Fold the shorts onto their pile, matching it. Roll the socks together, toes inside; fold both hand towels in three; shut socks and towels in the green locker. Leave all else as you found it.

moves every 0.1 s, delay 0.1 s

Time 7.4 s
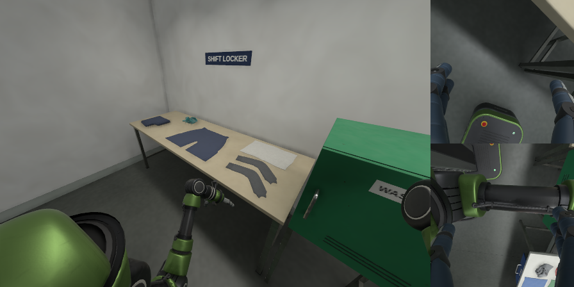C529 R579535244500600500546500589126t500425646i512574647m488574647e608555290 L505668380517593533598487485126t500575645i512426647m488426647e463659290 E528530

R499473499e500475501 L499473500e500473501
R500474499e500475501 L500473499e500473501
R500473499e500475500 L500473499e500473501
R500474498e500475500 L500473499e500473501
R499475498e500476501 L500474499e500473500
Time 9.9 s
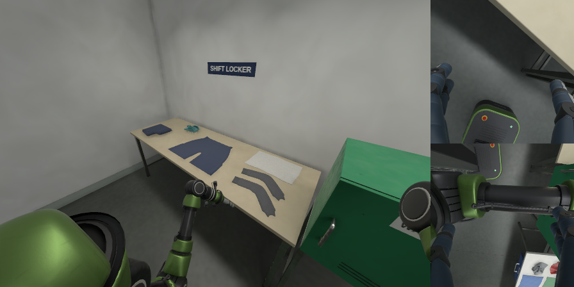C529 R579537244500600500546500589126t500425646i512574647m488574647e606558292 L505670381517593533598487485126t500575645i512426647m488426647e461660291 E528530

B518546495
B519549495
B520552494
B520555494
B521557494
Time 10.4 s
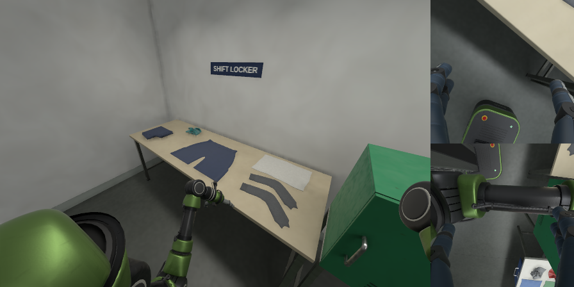C529 R579537244500600500546500589126t500425646i512574647m488574647e606558292 L505670381517593533598487485126t500575645i512426647m488426647e460660292 E528530

B522559494
B523561494
B524563493
B525565493
B525567493
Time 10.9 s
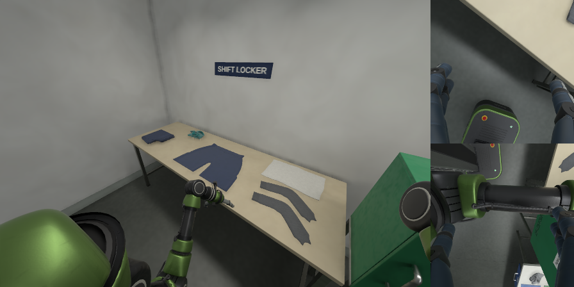C529 R579537244500600500546500589126t500425646i512574647m488574647e606558293 L505670381517593533598487485126t500575645i512426647m488426647e460660292 E528530

B526569493
B526570492
B527571492
B527572493
B528574493
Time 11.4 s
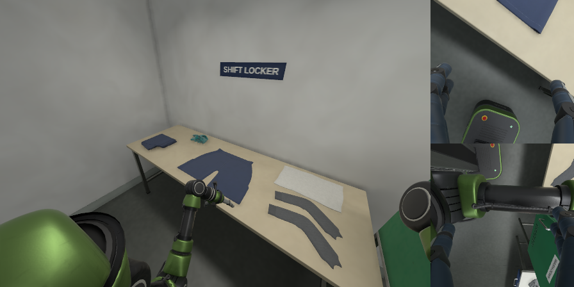C529 R579536244500600500546500589126t500425646i512574647m488574647e606558293 L505670380517593533598487485126t500575645i512426647m488426647e460660292 E528530

B528574492
B529575492
B529575492
B529576492
B528576492
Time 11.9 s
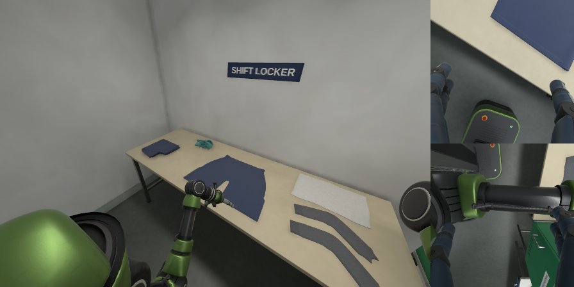C529 R579536244500600500546500589126t500425646i512574647m488574647e606558293 L505670380517593533598487485126t500575645i512426647m488426647e460660292 E528530

B528576492
B528575492
B529575492
B528575492
B528574492
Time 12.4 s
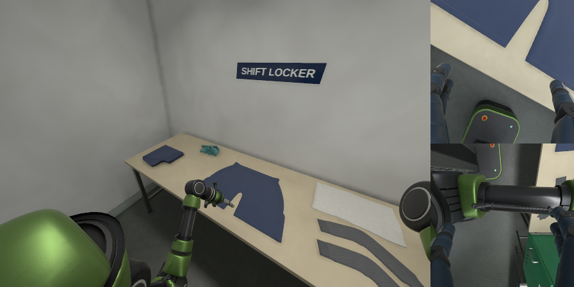C529 R579536244500600500546500589126t500425646i512574647m488574647e606558293 L505670380517593533598487485126t500575645i512426647m488426647e460660293 E528530

B528573492
B528572492
B527571493
B526570493
B526568493
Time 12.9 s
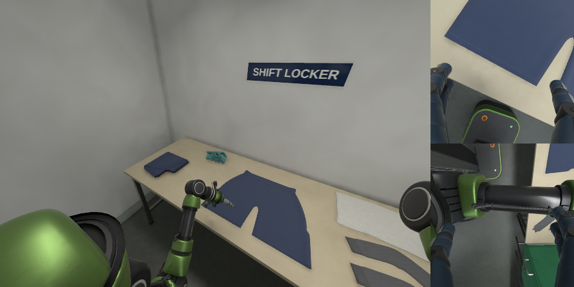C529 R579536244500600500546500589126t500425646i512574647m488574647e606558292 L505670380517593533598487485126t500575645i512426647m488426647e460660292 E528530

B525566493
B524564493
B523563493
B523561493
B522559494
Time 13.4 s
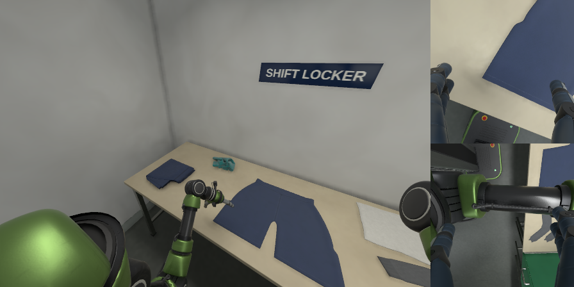C529 R579536244500600500546500589126t500425646i512574647m488574647e606558292 L505670380517593533598487485126t500575645i512426647m488426647e461660292 E528530

B521556494
B520554494
B520551495
B519549495
B517546495
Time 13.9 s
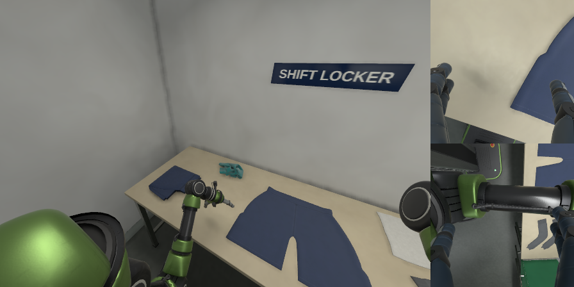C529 R579536244500600500546500589126t500425646i512574647m488574647e607558292 L505670380517593533598487485126t500575645i512426647m488426647e461660291 E528530

B516543495
B515539496
B514537496
B512534497
B511530497
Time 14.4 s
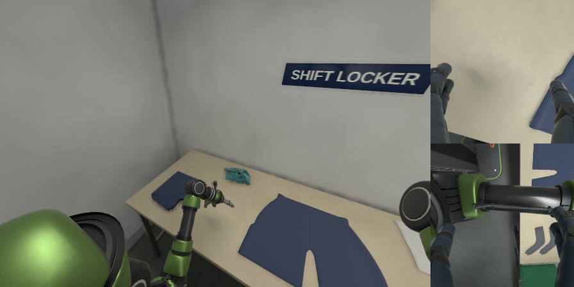C529 R579536244500600500546500589126t500425646i512574647m488574647e607558291 L505670380517593533598487485126t500575645i512426647m488426647e462660290 E528530

B510527497
B509524497
B508521498
B506516499
B505513499
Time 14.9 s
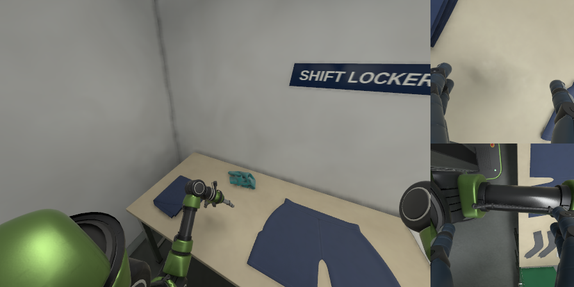C529 R579536244500600500546500589126t500425646i512574647m488574647e608558290 L505670380517593533598487485126t500575645i512426647m488426647e462660289 E528530

B504510499
B502507499
hold
hold
hold
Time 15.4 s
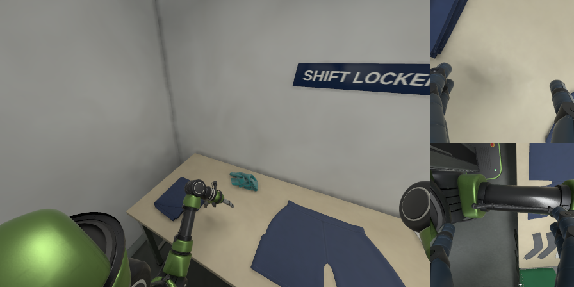C529 R579536244500600500546500589126t500425646i512574647m488574647e608558290 L505670380517593533598487485126t500575645i512426647m488426647e463660289 E528530

hold
hold
hold
hold
hold
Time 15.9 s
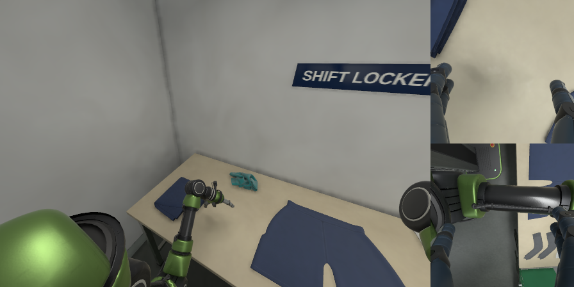C529 R579536244500600500546500589126t500425646i512574647m488574647e608558290 L505670380517593533598487485126t500575645i512426647m488426647e463660289 E528530

hold
E499502
E486514
E464533
E447549
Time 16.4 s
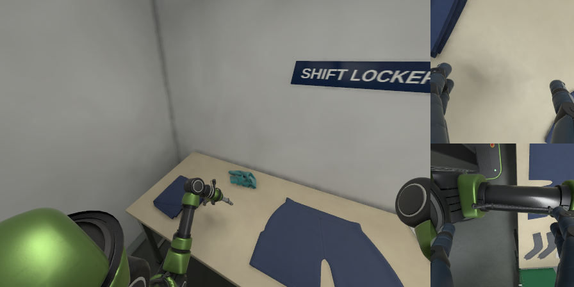C532 R578536248500600500542500591126t500425646i512574647m488574647e605557295 L498669381516593534599487489126t500575645i512426647m488426647e460659288 E525532

E448548
hold
hold
hold
hold
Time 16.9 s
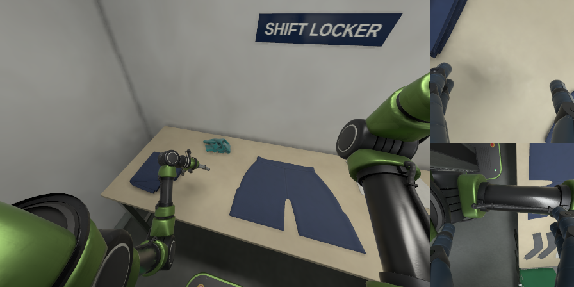C541 R573532264500600500525500597126t500425646i512574647m488574647e591553315 L470666380509593536599487507126t500575645i512426647m488426647e450656281 E515542

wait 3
L482499503500494501500t500498501i500502501m500502501
L465499506499489501500t500491503i500507502m500507502
L450500509499484502500t500495500i500505500m500505500
L446500510499483502500t500494499i500507499m500507499
L445500510499482502500t500499498i500502499m500502499
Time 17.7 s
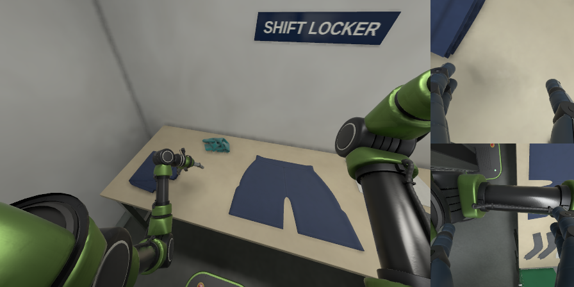C541 R573532264500600500525500597126t500425646i512574647m488574647e591553315 L459666382504593536597488519119t500569647i512432648m488432648e447655282 E515542

L445500510498482502500t500498499i500503499m500503499
L445500509498482503500t500496500i500504500m500504500
L445500510498483503500t500495500m500504500
L445499510499483503500t500495500i500504500m500504500
L445499510499483502500t500492500i500504500m500504500
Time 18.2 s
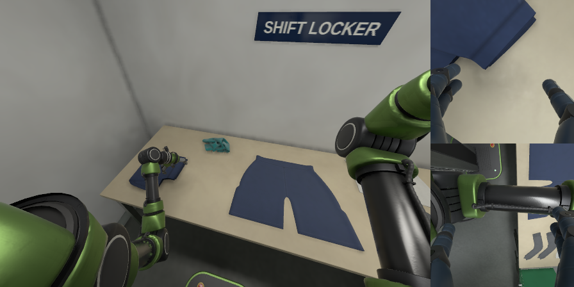C541 R573532264500600500525500597126t500425646i512574647m488574647e591553315 L436666386492594533590492543108t500563646i512438647m488438647e443654286 E515542

L445499510499482503500t500496500i500504500m500504500
L446499510499482503500t500496500i500508500m500508500
L446500510499482503500t500496500i500504500m500505500
L446499510499483503500t500492500i500507500m500507500
L446500510499483502500t500496500
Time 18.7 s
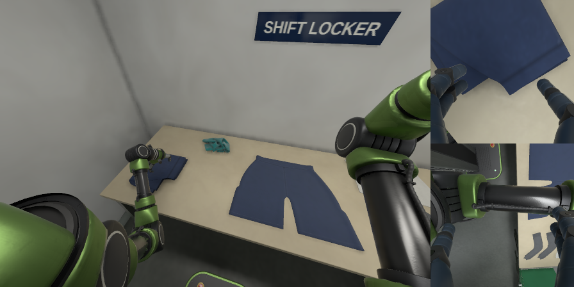C541 R573532264500600500525500597126t500425646i512574647m488574647e592553315 L413666390482594528576496565092t500555646i512445647m488446647e437651291 E515542

L445499510499483503500t500493500i500508500m500508500
L445499510499482503500t500496500i500505500m500505500
L448499509499483503500t500496500i500505500m500505500
L463499506499488502500t500496500i500505500m500504500
Lt500494500m500505500
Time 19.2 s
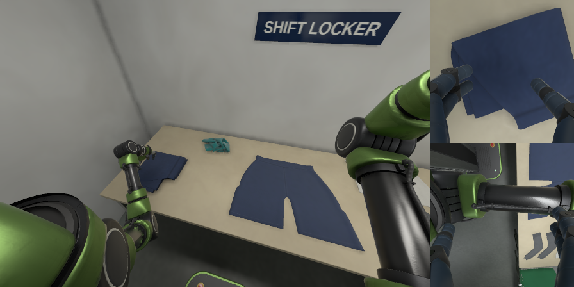C541 R573532264500600500525500597126t500425646i512574647m488574647e592553315 L390666395473594520558500581076t500548646i512454647m488454647e430646298 E515542

Lt500485498i500511499m500511499
L500498499t500497500i500503500m500502500
Lt500503500i500498500m500498500
hold
hold
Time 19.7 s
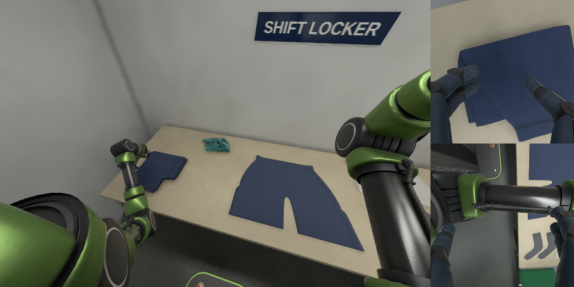C541 R573532264500600500525500597126t500425646i512574647m488574647e592553315 L387666395471594519556500583065t500542645i512459647m488459647e429646298 E515542

hold
L501498498t500501500
hold
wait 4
R501501498498499501500
R500502497496498501500
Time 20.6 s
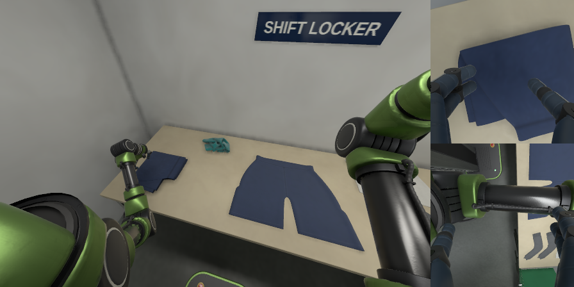C541 R573532264500600499525501597126t500425646i512574647m488574647e592553315 L387666395471594519556500583069t500544645i512457647m488458646e429646298 E515542

R500503495494497502500
R500503494492496502500
R501504493490495503500
R501505492487494503500
R501505491484493504500
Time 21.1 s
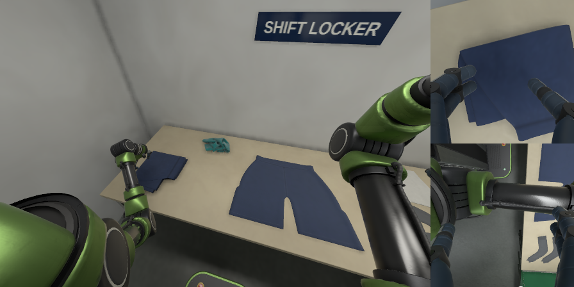C541 R573534261497599487519513597126t500425646i512574647m488574647e590560316 L387666395471594519556500583069t500544645i512457647m488458646e429646298 E515542

R501504490482491504500
R502503490480490504500
R503502489478489504500
R505501490475489504500
R506499491473488505500
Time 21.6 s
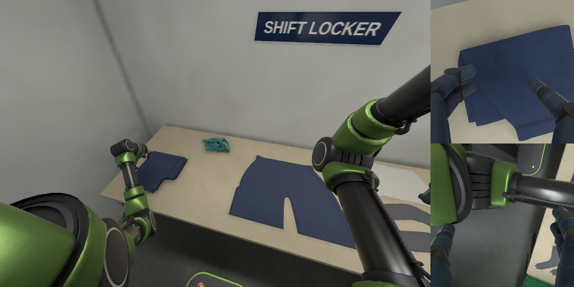C541 R574535257495591459504542591126t500425646i512574647m488574647e584574318 L387666395471594519556500583069t500544645i512457647m488458646e429646298 E515542

R508497492471487505500
R509495495469486504500
R510492498467486503500
R511490502465485503500
R511488507463485502500
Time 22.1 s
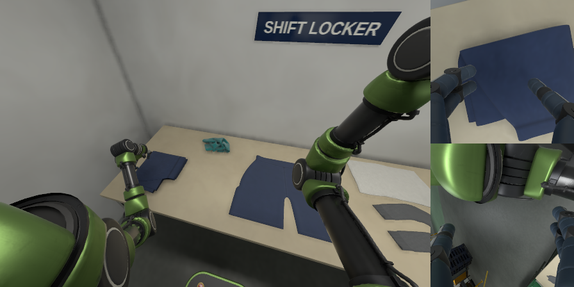C541 R578532255503563423486577562126t500425646i512574647m488574647e575595315 L387666395471594519556500583069t500544645i512457647m488458646e429646298 E515542

R512487513462484501500
R512487519460483500500
R511487526459482499500
R508488534458482497500
R505490541458481495500
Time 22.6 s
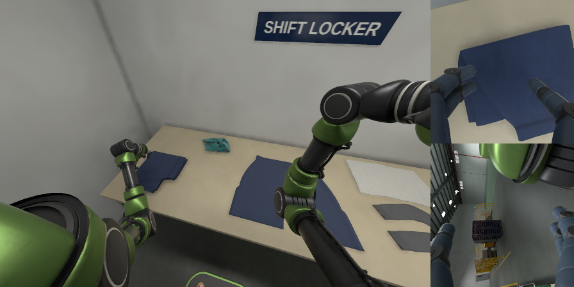C541 R582525264525512404477597506126t500425646i512574647m488574647e564620304 L387666395471594519556500583069t500544645i512457647m488458646e430646298 E515542

R500494548457481494500
R495499554457480492500
R489506559457479491500
R482513563457478489500
R474521565458477487500
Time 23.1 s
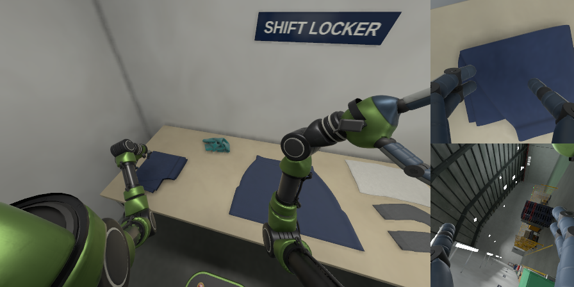C541 R580524288548452426496583444126t500425646i512574647m488574647e555642281 L388666395471594519556500583069t500544645i512457647m488458646e430646298 E515542

R466529564458477485500
R459537561459476484500
R452546556461474483500
R445554550462473483500
R439562542463469483500
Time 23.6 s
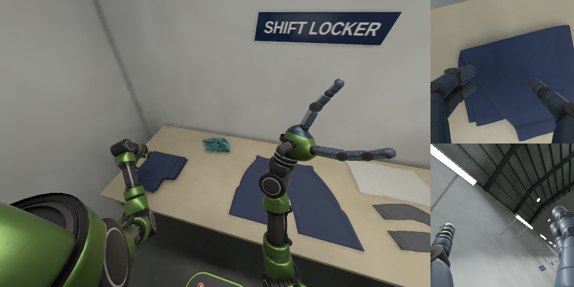C541 R562538315548413485537535414126t500425646i512574647m488574647e554656250 L388666395471594519556500583069t500544645i512457647m488458646e430646298 E515542

R431569534464463484500
R420577526464451488500
R407582518463439493500
R397582512462434498500
R391579511462436499500
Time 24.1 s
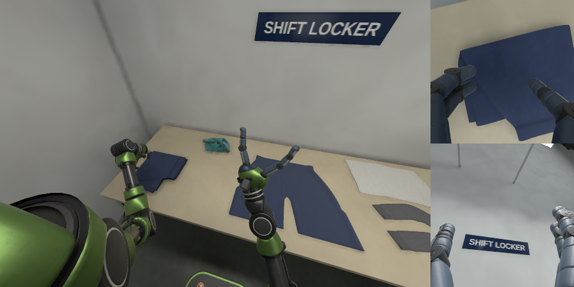C541 R527570328516419556589488457126t500425646i512574647m488574647e561659221 L388666395471594519556500583069t500544645i512457647m488458646e430646299 E515542

R390576515463442497500
R393577519462449493500
R399579519461456489500
R408582515459463485500
R419583508458468482500
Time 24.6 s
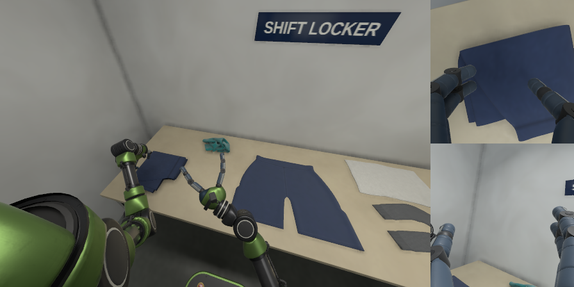C541 R482604335458461582591478536126t500425646i512574647m488574647e559659227 L388666395471594519556500583069t500544645i512457647m488458646e430646298 E515542

R431583501458473480500
R443581495459478478500
R455578490460482477500
R467573486462486476500
R477567482465489475500
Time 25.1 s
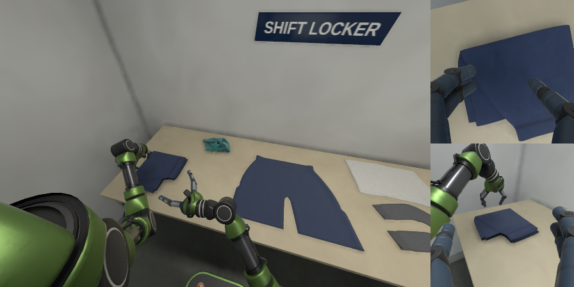C541 R457640333431524568567487573126t500425646i512574647m488574647e550658240 L388666395471594519556500583069t500544645i512457647m488458646e430646298 E515542

R486560480467492475500
R494552479470494475500
R500545479473496476500
R505538481477497477500
R508531482479498479500
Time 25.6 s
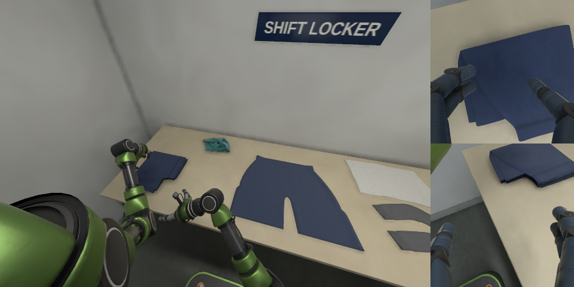C541 R454664324443571542558498581126t500425646i512574647m488574647e543655249 L388666395471594519556500583069t500544645i512457647m488458646e430646298 E515542

R509525484482499481500
R510519485485500482500
R510515487488500484500
R509511490491501487500
R507508492493501490500
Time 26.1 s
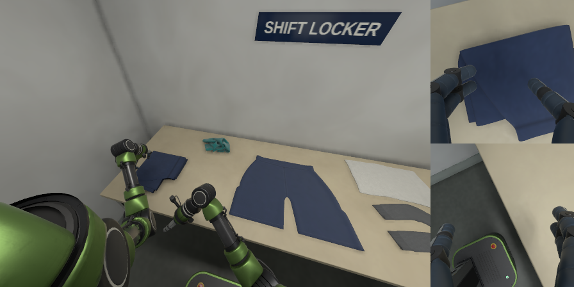C541 R458673318463590525558501582126t500425646i512574647m488574647e538653254 L388666395471594519556500583069t500544645i512457647m488458646e430646298 E515542

R505505494495501494500
R503502496497500496500
hold
hold
hold
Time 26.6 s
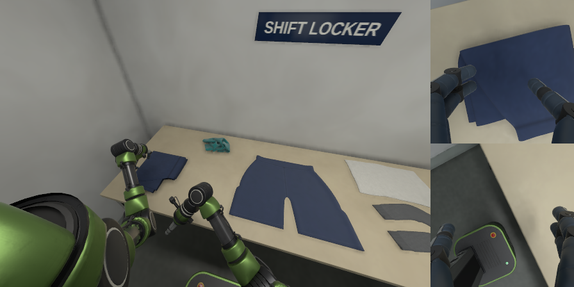C541 R460674317469593521558501581126t500425646i512574647m488574647e537652255 L388666395471594519556500583069t500544645i512457647m488458646e430646298 E515542

hold
hold
R502498498
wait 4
R500498498 L501497499
R500492498e500492501 L501490499e500492501
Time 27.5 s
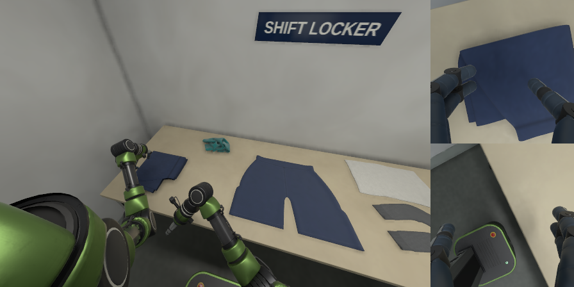C541 R460674317469593521558501581126t500425646i512574647m488574647e537653255 L388666395471594519556500583069t500544645i512457647m488458646e430646298 E515542

R500482498e500483501 L501481499e500483501
R501473499e499475502 L500472499e499475501
R501468499e499472502 L500468499e499472502
R501469499e499472502 L500468498e499472502
R501472499e499473501 L501472499e500473501
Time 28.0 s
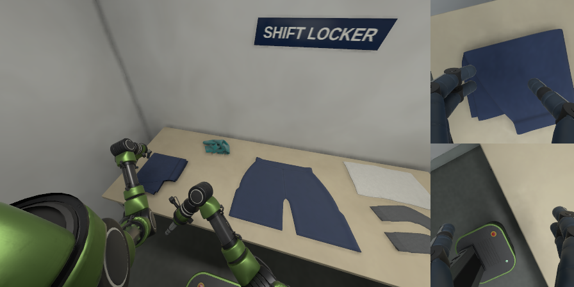C541 R460673316469593521558501581126t500425646i512574647m488574647e537651255 L388665395471594519556500583069t500544645i512457647m488458646e430645299 E515542

R501480499e501475499 L501479499e501475499
hold
hold
hold
hold
